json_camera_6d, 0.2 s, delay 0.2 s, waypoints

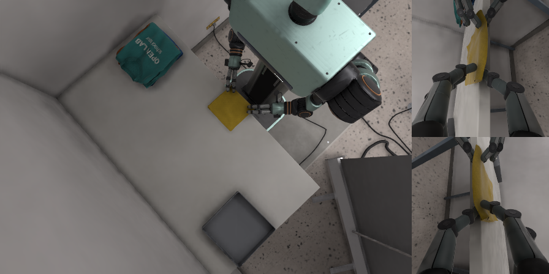R 121 -225 1348, -10 98 16, -25 13 -96, 13, tips 0 -9 146, 12 8 148, -12 36 147. L 209 -129 1340, -97 0 25, 25 -13 96, 17, tips 0 9 145, 12 -14 146, -12 -35 147. Base. Camera 1322, 0 -10 -99
{"right": {"position": [0.121, -0.225, 1.348], "rotation": [0.964, 0.135, -0.229, -0.247, 0.134, -0.960], "gripper": 0.013, "thumb": [0.000, -0.009, 0.146], "index": [0.012, 0.008, 0.148], "middle": [-0.012, 0.036, 0.147]}, "left": {"position": [0.209, -0.129, 1.340], "rotation": [-0.036, -0.992, -0.124, 0.247, -0.129, 0.960], "gripper": 0.017, "thumb": [0.000, 0.009, 0.145], "index": [0.012, -0.014, 0.146], "middle": [-0.012, -0.035, 0.147]}, "base": [0.000, 0.000, 0.000]}

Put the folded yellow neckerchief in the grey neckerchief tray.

{"right": {"position": [0.119, -0.223, 1.344], "rotation": [0.961, 0.137, -0.240, -0.259, 0.141, -0.956], "gripper": 0.000, "thumb": [0.000, 0.010, 0.137], "index": [0.012, -0.009, 0.140], "middle": [-0.012, 0.022, 0.144]}, "left": {"position": [0.207, -0.129, 1.336], "rotation": [-0.037, -0.990, -0.134, 0.257, -0.139, 0.956], "gripper": 0.000, "thumb": [0.000, 0.002, 0.146], "index": [0.012, -0.007, 0.146], "middle": [-0.012, -0.035, 0.147]}, "base": [0.000, 0.000, 0.000]}
